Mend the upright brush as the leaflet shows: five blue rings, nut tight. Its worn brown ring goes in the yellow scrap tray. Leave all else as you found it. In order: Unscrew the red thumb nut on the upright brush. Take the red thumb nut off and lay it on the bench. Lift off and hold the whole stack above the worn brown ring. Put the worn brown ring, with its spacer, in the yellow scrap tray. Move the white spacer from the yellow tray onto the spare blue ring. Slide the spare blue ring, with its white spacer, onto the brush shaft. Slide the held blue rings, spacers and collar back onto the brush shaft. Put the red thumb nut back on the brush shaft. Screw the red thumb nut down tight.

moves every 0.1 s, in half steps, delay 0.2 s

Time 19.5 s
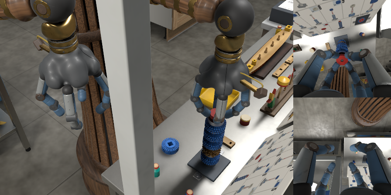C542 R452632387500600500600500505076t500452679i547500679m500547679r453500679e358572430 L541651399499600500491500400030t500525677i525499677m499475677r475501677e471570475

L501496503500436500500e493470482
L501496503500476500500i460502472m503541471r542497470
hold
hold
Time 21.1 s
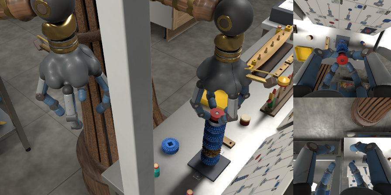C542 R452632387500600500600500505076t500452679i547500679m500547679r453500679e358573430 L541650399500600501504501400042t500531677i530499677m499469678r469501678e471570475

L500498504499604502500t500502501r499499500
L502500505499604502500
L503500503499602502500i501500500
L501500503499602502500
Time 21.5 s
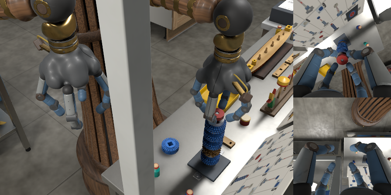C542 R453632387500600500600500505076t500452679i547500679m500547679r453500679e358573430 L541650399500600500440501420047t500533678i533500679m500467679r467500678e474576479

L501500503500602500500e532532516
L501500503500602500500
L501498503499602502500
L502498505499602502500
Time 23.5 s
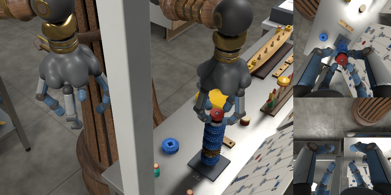C542 R453632387500600500600500505076t500452679i547500679m500547679r453500679e358573430 L541651399500600500584500555048t500534679i534500679m500467679r467500678e507602496

L501498503500498500500t500495500i495500500m500505500r504500500
L501498503501494498500t500490500i490500500m500510500r509500500
L501498503501494498500t500497499i494500498m500505498r505500499
L501498503500494500500t500487494i480500490m500520490r520500491
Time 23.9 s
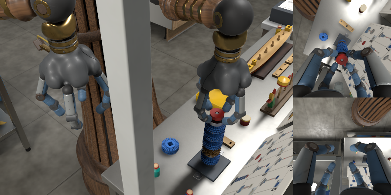C542 R452632387500600500600500505076t500452679i547500679m500547679r453500679e358572430 L541650399500600500583500556043t500531679i532500679m500469679r468500678e507602496

Lt500478487i468500480m500532480r531500481
L501496503500492500500t500474485i462500475m500538475r536500476
L500496504500468500500t500480489i470499482m500530482r529500483e484490491
L500496504498442499500t500481489r528500483
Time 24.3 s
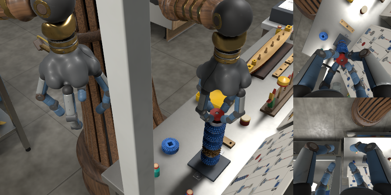C542 R452632387500600500600500505076t500452679i547500679m500547679r453500679e358573430 L541651399501600501579499561031t500525677i526500677m500474677r475500677e507602495

L501496503498420499500t500480488i469500481m500532481r530500481
L501496503499404502500t500477486i465500477m500536477r534500477e470482480
L501496503499396502500t500474484i461500473m500539473r538500474
L501496503500396500500t500472482i459500471m500541471r539500472
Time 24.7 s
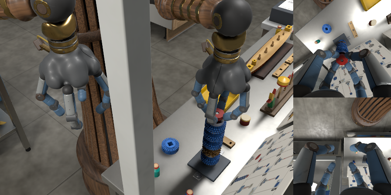C542 R452632387500600500600500505076t500452679i547500679m500547679r453500679e358572430 L541651399500600500542500591031t500525677i526500677m500474677r475500677e503601495

L501496503500396500500e464474477
L501494503500396500500
L501494503501396498500
L501496503501396498500e463470475
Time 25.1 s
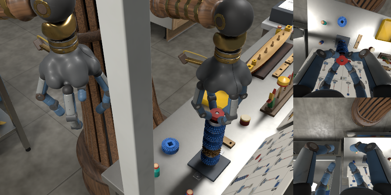C542 R452632387500600500600500505076t500452679i547500679m500547679r453500679e358572430 L541651399499600500454499589030t500525677i525500677m500475677r475500677e493595491

L503494503500396500500
L503494503498396499500
L503494503498394499500e463462475
L503494503500394500500
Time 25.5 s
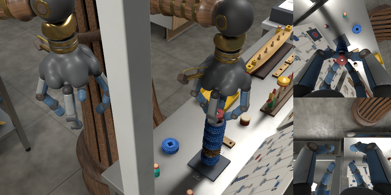C542 R452632387500600500600500505076t500452679i547500679m500547679r453500679e358573430 L541651399499600501407499538030t500525677i525500677m500475677r475500677e487591487

L501496503501396498500
L501496503501396498500i460500472m502540472r540498472
L503494503500396500500
L503494503501396498500e474454471
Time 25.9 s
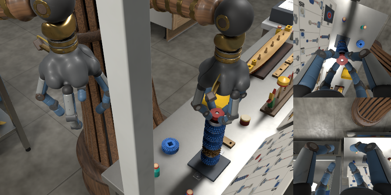C542 R452632387500600500600500505076t500452679i547500679m500547679r453500679e358572430 L541651399499600500409499458030t500525677i525500677m499475677r475501677e479583483

L503496503501398498500
L503494503501400498500
L503494503501402498500
L503496503500402500500
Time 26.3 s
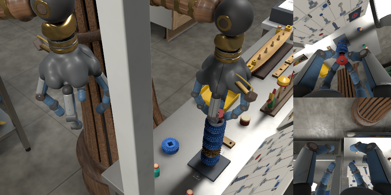C542 R452632387500600500600500505076t500452679i547500679m500547679r453500679e358573430 L541650399499600500466500406030t500525677i525500677m500475677r475500677e473574478

L503494503500400500500e485452474
L503494503501402498500
L503496503501432498500
L503496503501472498500
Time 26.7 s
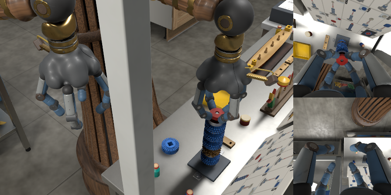C542 R452632387500600500600500505076t500452679i547500679m500547679r453500679e358572430 L541650399500600500549500413030t500525677i525500677m500475677r475500677e468562472

hold
hold
L502496505500504500500t500482490i472501484m502529483r528499483
L502496505500506500500t500496498i493500497m500507497r507500497
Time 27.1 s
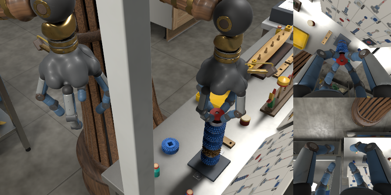C542 R452632387500600500600500505076t500452679i547500679m500547679r453500679e358572430 L541650399500600500560500420030t500525677i525500677m500475677r475500677e468561471

L503496503500506500500t500501500i501500500m500499500r499500500
L503496503500508500500t500501500
L501498503500508500500t500501499i501500499m501499499r499499499
L500498504500510500500t500502499i502500499m501499499r499499499
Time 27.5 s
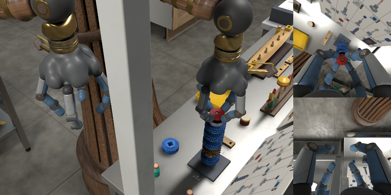C542 R452632387500600500600500505076t500452679i547500679m500547679r453500679e358572430 L541650399500600500557500418035t500527678i527499678m499472678r472500678e468561471

L500498504500532500500t500503499i504500499m501497499r498499499
L501498503500556500500i503500500
L501498503499578502500r499500500
L501500503499594502500
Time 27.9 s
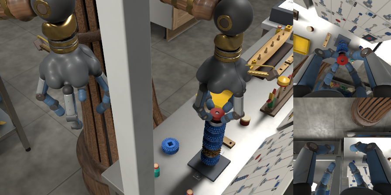C542 R453632387500600500600500505076t500452679i547500679m500547679r453500679e358572430 L541650399500600500542500409039t500529677i529499677m500470677r470500677e468563472

L500500504500598500500
L500500504500600500500e521534516
L501498503499602502500t500501501i502500501m500499501r499500501
L501498503499602502500t500503502i503500501m500498501r498500501
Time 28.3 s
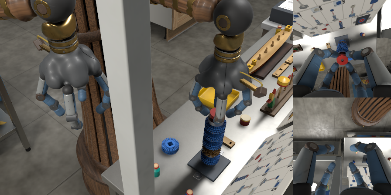C542 R453632387500600500600500505076t500452679i547500679m500547679r453500679e358572430 L541650399501600501472501404041t500530676i530499677m500469677r470500677e471571476

L503500503499602502500i503500501m500498501r497500501
L501500503499604502500t500502501i502501501m500498501
L501500503499604502500
L503500503499604502500i501500501e534532513
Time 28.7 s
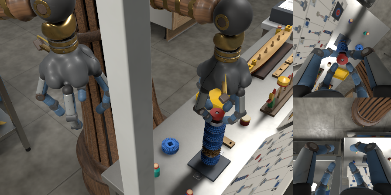C542 R452632387500600500600500505076t500452679i547500679m500547679r453500679e358572430 L541650399500600500412501453046t500533678i533500678m500467678r467500678e476580481

L502498505499604502500
L500498504499604502500
L501500503500604500500
L501500503500604500500e537522510
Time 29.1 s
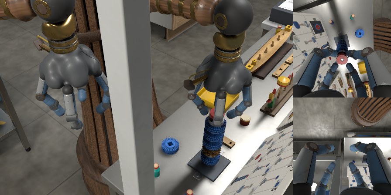C542 R452632387500600500600500505076t500452679i547500679m500547679r453500679e358573430 L541650399500600500405500532047t500533678i534500679m500466679r467500678e484588486

L503500503499602502500t500501500
L501498503499602502500
L501498503500604500500
L501498503500604500500e533514504
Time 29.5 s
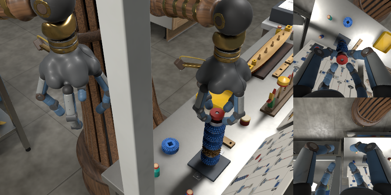C542 R452632387500600500600500505076t500452679i547500679m500547679r453500679e358572430 L541650399501600500467500594048t500534678i534500679m500466679r466500678e495596491

L500500504501604503500
L501500503499604502500
L503500503500604500500e531510505
L501498503500604500500
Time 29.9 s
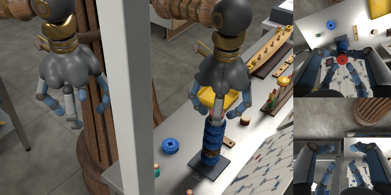C542 R452632387500600500600500505076t500452679i547500679m500547679r453500679e358572430 L541650399501600500545499589048t500534678i534500679m500466679r466500678e503600494

L501498503499602502500
L501498503499598502500
L501498503500568500500
L500498504500526500500e500498496
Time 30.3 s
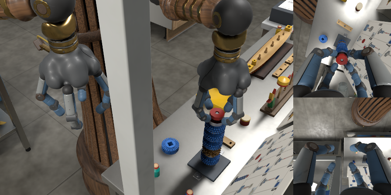C542 R452632387500600500600500505076t500452679i547500679m500547679r453500679e358572430 L541650399500600500592499539048t500534678i534500679m500466679r466500678e508602496

L500500504499504502500
hold
Li499500500m500501500
Lt500494500i493500500m500506500r506500500
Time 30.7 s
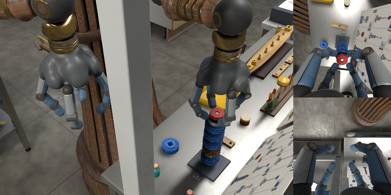C542 R452632387500600500600500505076t500452679i547500679m500547679r453500679e358573430 L541650399500600500598500518048t500534678i534500679m500466679r466500678e509603496

L503498503500496500500t500489500i489500500m500511500r511500500
L503498503498494499500t500499499i497500498m500503499r502500499
L501498503498494499500t500491495i484500492m500515492r514500493
L501498503500494500500t500480488i469500480m500531480r530500481
L501498503500494500500t500471483i457500470m500543470r542500471
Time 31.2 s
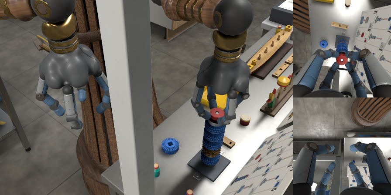C542 R452632387500600500600500505076t500452679i547500679m500547679r453500679e358573430 L541650399500600500598500522038t500529678i528500679m500471679r472500678e509603497

L501496503500478500500r540500472
L501494503499452502500t500474484
L500494504499428502500i459498471r538502473
L500494504500412500500m497541472e472486485
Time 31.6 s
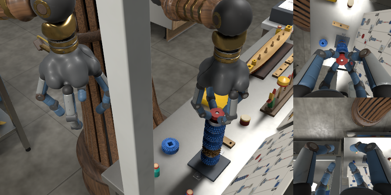C542 R452632387500600500600500505076t500452679i547500679m500547679r453500679e358573430 L541650399500600500595500531031t500525676i526501677m502474677r475499677e509603496

L501494503500406500500
L501494503498404499500
L501494503498404499500e468480484
L501494503500404500500
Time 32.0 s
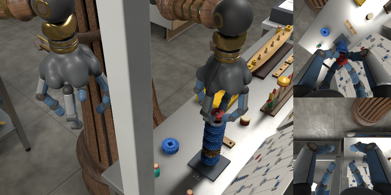C542 R452632387500600500600500505076t500452679i547500679m500547679r453500679e358573430 L541650399500600500558500581031t500525676i526501677m502474677r475498676e504601495

L501494503500402500500i459496470m496540471r538503473
L501494503500402500500
L501494503500404500500e464474477
L501494503501404498500
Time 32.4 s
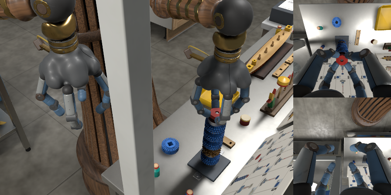C542 R452632387500600500600500505076t500452679i547500679m500547679r453500679e358572430 L541650399500600500487500599031t500525676i526501677m502474677r475499676e497598492

L501494503501404498500
L502494501498404499500e465468476
L503494503498404499500
L503494503501404498500
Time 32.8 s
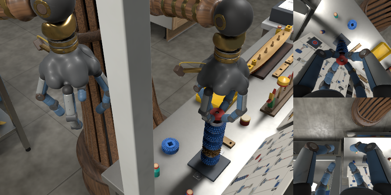C542 R452632387500600500600500505076t500452679i547500679m500547679r453500679e358572430 L541650399500600501423499564031t500525676i526501677m501474677r475499677e489593489

L504494502501404498500i459495470m496540471r538503473
L504494502500402500500e468460473
L503494503498402499500
L503494503501404498500
